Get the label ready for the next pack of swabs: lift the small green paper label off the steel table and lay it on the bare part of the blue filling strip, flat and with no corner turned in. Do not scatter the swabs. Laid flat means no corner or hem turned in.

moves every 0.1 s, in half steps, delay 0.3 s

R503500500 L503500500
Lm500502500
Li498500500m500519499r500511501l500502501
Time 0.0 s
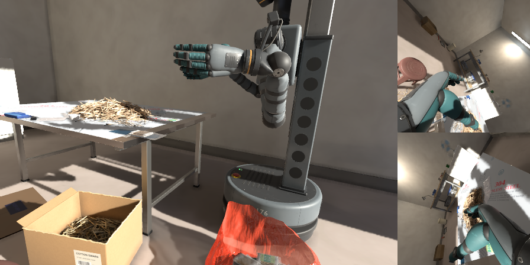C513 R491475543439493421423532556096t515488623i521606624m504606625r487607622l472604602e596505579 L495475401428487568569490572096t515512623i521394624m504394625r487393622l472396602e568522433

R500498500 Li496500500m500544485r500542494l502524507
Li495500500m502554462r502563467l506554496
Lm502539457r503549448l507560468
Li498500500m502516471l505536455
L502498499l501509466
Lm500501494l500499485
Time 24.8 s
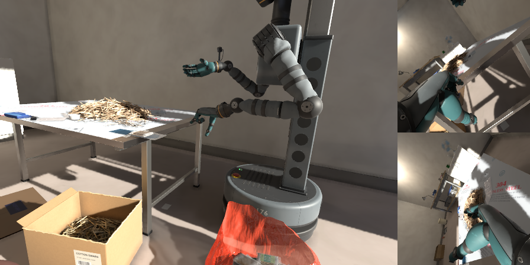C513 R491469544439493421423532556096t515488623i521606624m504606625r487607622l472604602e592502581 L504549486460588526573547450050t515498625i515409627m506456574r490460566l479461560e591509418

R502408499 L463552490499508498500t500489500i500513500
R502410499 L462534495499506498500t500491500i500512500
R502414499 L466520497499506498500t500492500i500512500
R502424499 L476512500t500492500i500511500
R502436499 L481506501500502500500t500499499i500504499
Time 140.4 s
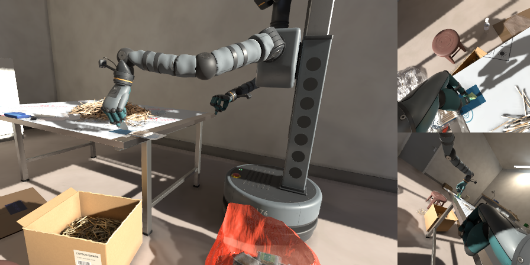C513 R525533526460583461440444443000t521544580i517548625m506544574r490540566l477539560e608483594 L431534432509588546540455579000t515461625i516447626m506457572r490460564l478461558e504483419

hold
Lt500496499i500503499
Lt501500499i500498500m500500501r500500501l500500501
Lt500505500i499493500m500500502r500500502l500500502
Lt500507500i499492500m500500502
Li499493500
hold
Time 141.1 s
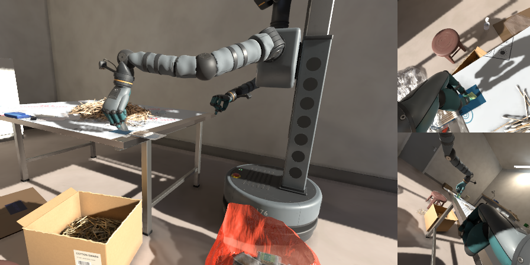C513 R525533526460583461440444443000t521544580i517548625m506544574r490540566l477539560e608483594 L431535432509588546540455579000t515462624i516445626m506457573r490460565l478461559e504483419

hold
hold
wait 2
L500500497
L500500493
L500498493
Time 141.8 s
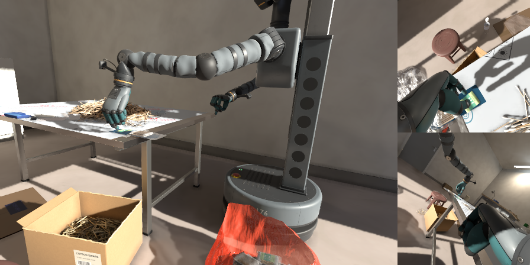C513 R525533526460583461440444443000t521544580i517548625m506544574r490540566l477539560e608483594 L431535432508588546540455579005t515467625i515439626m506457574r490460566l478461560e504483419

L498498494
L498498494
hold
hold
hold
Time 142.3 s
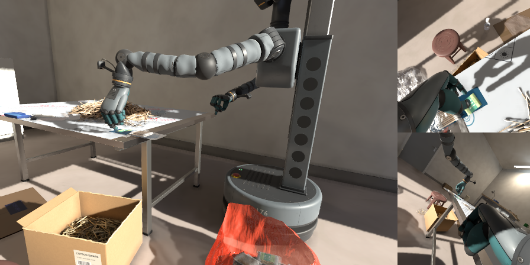C513 R525533526460583461440444443000t521544580i517548625m506544574r490540566l477539560e608483594 L430535431508588546540454579005t515467625i515439626m506457574r490460566l478461560e504483419

Lt504499500i500495500m500500501
Lt527488497i499479501m499498517r500501505l501500501
Lt545470484i502447493m497474544r498491535l500499516
Lt544454468i505434479m496422543r493448553l492477541
Lt519448458i507447475m497396506r493404528l482436536
Lt497457463i509466479m501422482r495414498l482420505
R500500500 Lt492477479i507489491m502445474r499454482l488444484
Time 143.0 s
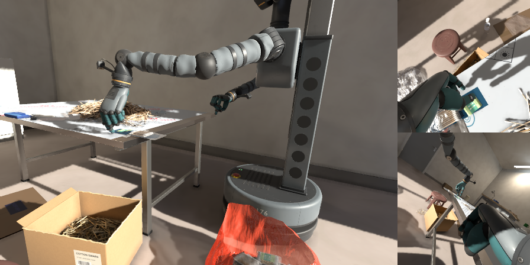C513 R525533526460583461440444443000t521544580i517548625m506544574r490540566l477539560e608483594 L430534431508588546541455579008t553448616i516406625m504443610r489458591l479462571e503483419

Lt495493494i503501501m501470481l497480486
L500506500t499507507i495523517m499519511r501506504l499497497
Lt494522514i491555526m500573519r502543516l502520513
L503494500t482534513i493576518m502599483r505585497l511561511
R503500500 Lt469542501i496571509m502582457r506583462l517576480
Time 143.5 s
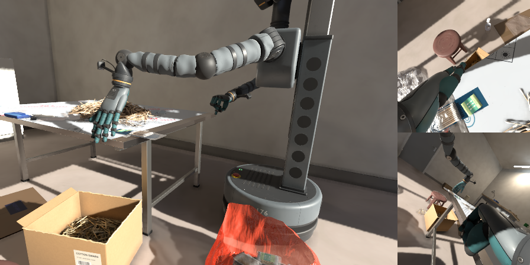C513 R525534526460583461440444443000t521544580i517548625m506544574r490540566l477539560e608483594 L430535430509589546540455580028t561399575i525364605m504350606r483362604l459380588e503483420

R504500502 L513504542t471535493i499550499m502561457r505562453l514553461
R506500505498500501500 L514502547t481522495i500548498m502528465l509517464
R505500507 L512502541t491510496i502558497
R502500503 L512502533t496504498i504566496m500501494r500501494l501500494
L510500532504502499500t498502498i505574493m500500495r500500495
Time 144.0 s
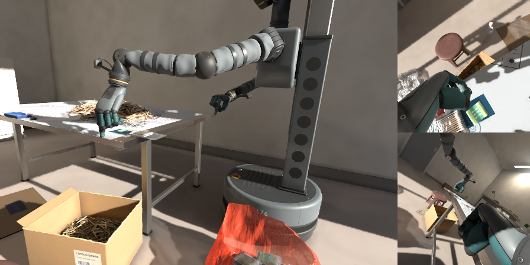C513 R525533525460583462440444443000t521544580i517548625m506544574r490540566l477539560e608483594 L428534425506590543541459581003t531445585i516400625m505454586r489458580l475460576e504482418

L512494531493506505500i506578492r500499496
L512486533483510510500i506579491
R502502499 L509484509467508516500i501516495
R499500496 L509486506462510520500i499495502
R498500497 L511488509457512523500i499492503
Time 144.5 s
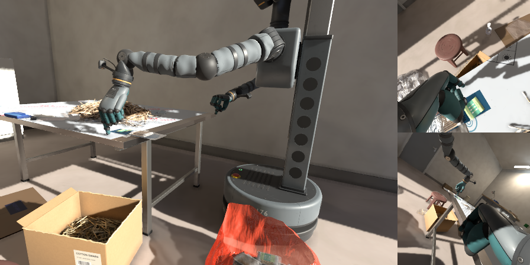C513 R526533526459583461440444443000t521544580i517548625m506544574r490540566l477539560e610484594 L430533432505592538545464582000t521456580i518458623m506456574r490460567l478461560e505484417

R499500498 L513492515454514525500i499496502
L514498520454516525500i499496501
L515504524454516525500
L515510524453514527500i500498501
L512512521456514524500i500502500
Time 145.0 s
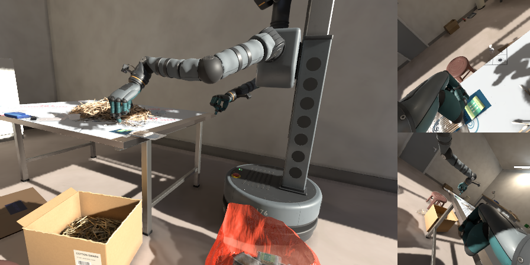C513 R525533526460583461440444443000t521544580i517548625m506544574r490540566l477539560e608484594 L431531432486599500557508581000t521456581i518454624m506456574r490460566l478461560e509487414

L512514516461512521500i500501500e500518517
L509514509468510518500
L505516507479506512500i500499500
L505516504490502507500
L504512502
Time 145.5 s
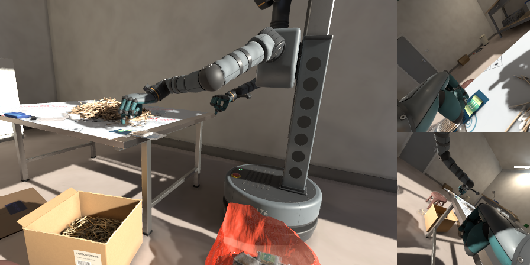C513 R525533526460583461440444443000t521544580i517548625m506544574r490540566l477539560e608484594 L434533436465588467560548564000t521456581i517453624m506456574r490460566l478461560e509492417

L502508499500500500500
L500504500
hold
hold
hold
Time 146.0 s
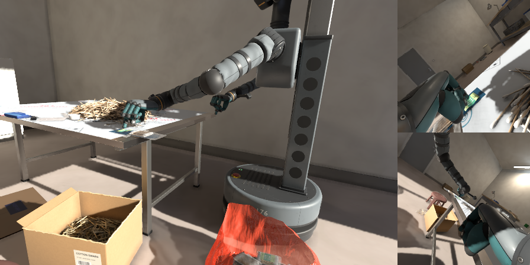C513 R525533526460583461440444443000t521544580i517548625m506544574r490540566l477539560e608484594 L434537437458582460559558557000t521456580i518454624m506456574r490460566l478461560e510495419

L503506500
L503512500
L502514499
L500510500500502500500
L500506497500506500500
L501504494500512500500i500499500
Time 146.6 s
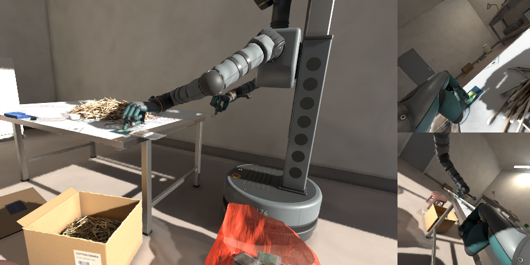C513 R525533526460583461440444443000t521544580i517548625m506544574r490540566l477539560e608484594 L434539437458582460559557557000t521456580i518454624m506456574r490460566l478461560e510495420

L500504493500516500500
L500504493499516498500
L501504494499512498500
L502504496502510499500
L502504496
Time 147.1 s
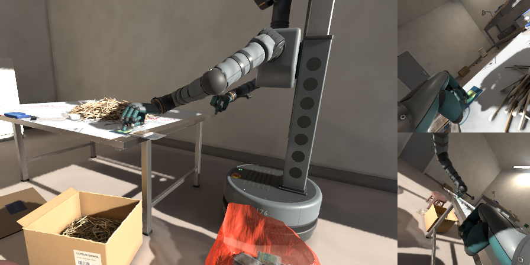C513 R525533526460583461440444443000t521544580i517548625m506544574r490540566l477539560e608484594 L433539436454582465564558550000t521456580i518454624m506456574r490460566l478461560e512494415

L502504496500504500500i499498501
hold
Li499497501
Li499497501
hold
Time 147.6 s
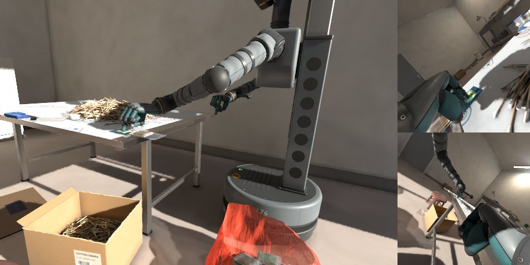C513 R525533526460583461440444443000t521544580i517548625m506544574r490540566l477539560e608484594 L433539436452582467567558546000t521456581i517453624m506456574r490460566l478461560e513493413

hold
hold
L502498499i500501499
L502496499i500502499
L502490499
L502484499i500502500
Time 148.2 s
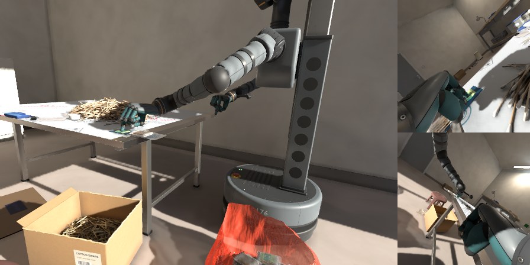C513 R525533526460583461440444443000t521544580i517548625m506544574r490540566l477539560e608484594 L433540436452582467567558546000t521456581i517450625m506456574r490460566l478461560e513493413

L502472499500504500500
L506462501500510500500i500501500
L514448500500514500500
L527436500500518500500
L544428503500522500500
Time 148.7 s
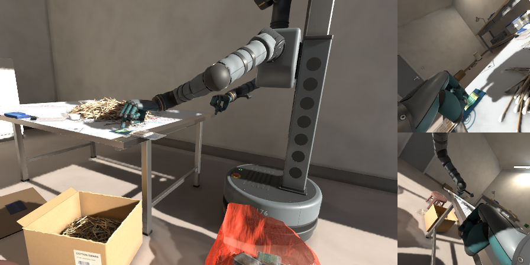C513 R525533526460583461440444443000t521544580i517548625m506544574r490540566l477539560e608484594 L434535436452582468568558545000t521456581i517452625m506456574r490460566l478461560e513491411

L560430504500524500500
L568442506500522500500
L566454507500518500500
L555466505500512500500
L544478503500510500500
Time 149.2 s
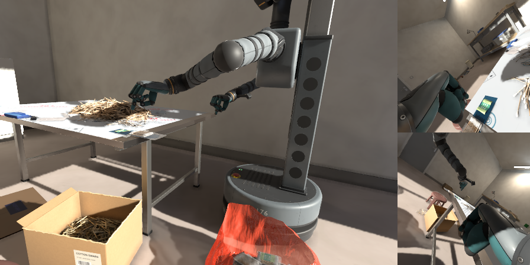C513 R525533526460583461440444443000t521544580i517548625m506544574r490540566l477539560e608484594 L446517437446582479576558530000t521456581i517452625m506456574r490460566l478461560e520474396

L532486504
L524490503500504500500
L516492501
L510496500500502500500
hold
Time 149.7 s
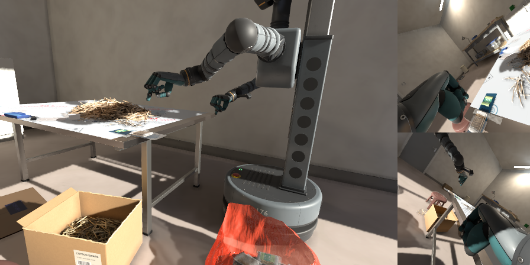C513 R525533526460583461440444443000t521544580i517548625m506544574r490540566l477539560e608484594 L457511438445582484578558523000t521456581i517452625m506456574r490460566l478461560e525466391

L503498500
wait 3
Lt500500507i499491502
Lt498509529i498473504
Lt496533542i497460503
Lt495551532i499452497
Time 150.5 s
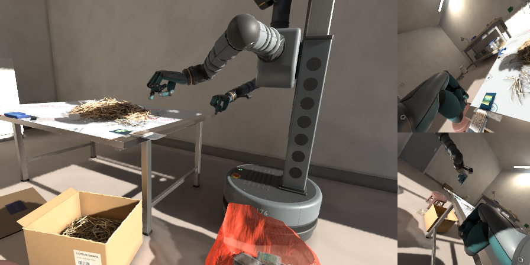C513 R525533526460583461440444443000t521544580i517548625m506544574r490540566l477539560e608484594 L458510438445582484579558522000t521456581i517452625m506456574r490460566l478461560e525464390

Lt496544513i500465495l501500500
Lt498526500
hold
Lt500504499
hold
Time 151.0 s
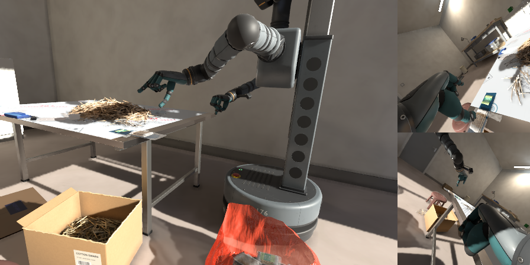C513 R525533526460583461440444443000t521544580i517548625m506544574r490540566l477539560e608484594 L458510438444582484579558522058t516502625i515402626m506456574r490460566l478461560e525464390

hold
hold
hold
hold
hold
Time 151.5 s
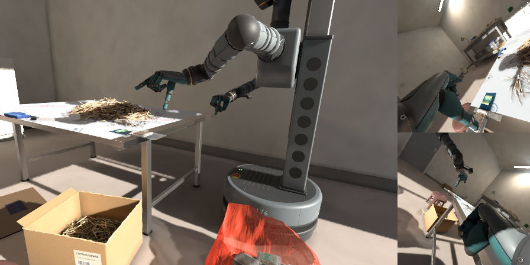C513 R525533526460583461440444443000t521544580i517548625m506544574r490540566l477539560e608484594 L458510438445582484579558522072t515512623i515395624m506456574r490460566l479461560e525464390

hold
hold
hold
hold
hold
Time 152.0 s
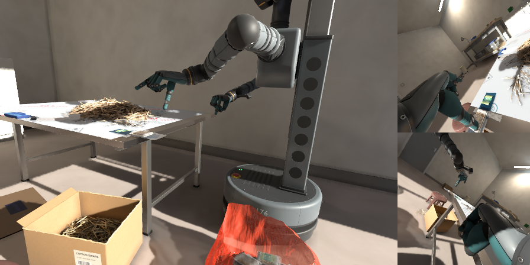C513 R525533526460583461440444443000t521544580i517548625m506544574r490540566l477539560e608484594 L458510438445582484579558522072t515512623i515395624m506456574r490460566l479461560e525464390

done
